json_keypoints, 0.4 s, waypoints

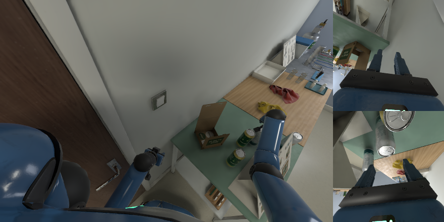R 730 -458 227, 43 -38 -82, 66 75 0, 78. L 381 148 186, 56 -9 -82, 15 99 0, 36. Base. Camera 105 22 918, 62 19 -76, 29 -96 0
{"right": {"points": [679.0, -412.3, 325.5, 698.2, -494.4, 227.1, 762.8, -420.8, 227.0]}, "left": {"points": [313.4, 158.7, 284.6, 385.2, 175.4, 185.9, 376.6, 120.4, 186.1]}, "base": [0.0, 0.0, 0.000]}

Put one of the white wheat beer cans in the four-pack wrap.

{"right": {"points": [688.0, -419.4, 278.9, 705.1, -502.8, 181.1, 771.8, -430.9, 180.6]}, "left": {"points": [313.2, 158.8, 284.9, 385.0, 175.5, 186.2, 376.4, 120.5, 186.4]}}
